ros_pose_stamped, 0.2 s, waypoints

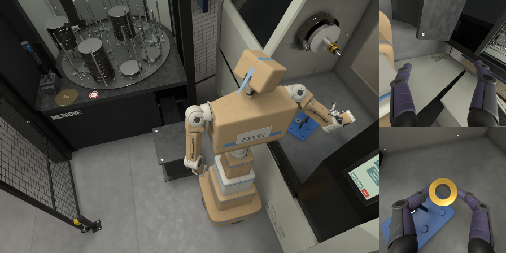R 146 -709 998, 80 -15 -58, -24 -96 -9, 50, tips 0 -33 145, 0 34 146. L 146 266 776, 79 -12 -60, 59 40 70, 126, tips 0 75 146, 0 -74 147. Base. Camera -732 432 2433, 57 -9 -82, -24 -97 -6
right_pose: {position: {x: 0.1459, y: -0.7090, z: 0.9979}, orientation: {x: 0.879, y: -0.132, z: 0.459, w: 0.015}}
right_gripper: {position: 0.0504}
right_thumb: {thumb_x: 0.0000, thumb_y: -0.0331, thumb_z: 0.1455}
right_index: {index_x: 0.0000, index_y: 0.0338, index_z: 0.1461}
left_pose: {position: {x: 0.1462, y: 0.2662, z: 0.7759}, orientation: {x: 0.512, y: 0.734, z: 0.197, w: 0.401}}
left_gripper: {position: 0.1261}
left_thumb: {thumb_x: 0.0000, thumb_y: 0.0746, thumb_z: 0.1460}
left_index: {index_x: 0.0000, index_y: -0.0741, index_z: 0.1465}
base: {forward: 0.0000, left: 0.0000, turn_left: 0.000}

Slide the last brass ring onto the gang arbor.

right_pose: {position: {x: 0.1565, y: -0.7178, z: 1.0436}, orientation: {x: 0.835, y: -0.141, z: 0.532, w: 0.001}}
right_gripper: {position: 0.0354}
right_thumb: {thumb_x: 0.0000, thumb_y: 0.0023, thumb_z: 0.1317}
right_index: {index_x: 0.0000, index_y: -0.0173, index_z: 0.1211}
left_pose: {position: {x: 0.1460, y: 0.2667, z: 0.7758}, orientation: {x: 0.512, y: 0.734, z: 0.197, w: 0.401}}
